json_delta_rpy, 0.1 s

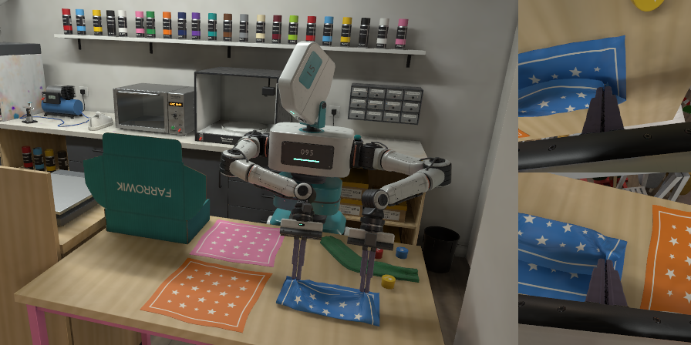R 610 63 58, 58 5 -81, 9 -100 0, 2. L 610 264 59, 43 0 -90, 0 100 1, 2. Base. Camera 1704 224 747, -92 -24 -32, -27 96 4

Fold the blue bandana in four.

{"right": {"position": {"x": -6.4, "y": -0.4, "z": -3.5}, "grip": 0.00}, "left": {"position": {"x": -6.1, "y": 0.5, "z": -2.6}, "grip": 0.00}}
